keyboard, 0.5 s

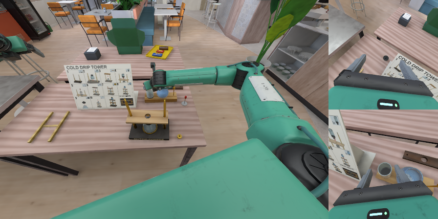R -95 459 585, -36 69 63, 86 -1 50, 67. L -650 239 523, -35 68 64, 88 0 48, 101. Base. Camera 1362, 0 77 64, 100 0 0

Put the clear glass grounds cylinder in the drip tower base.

R> a7 f25 w16
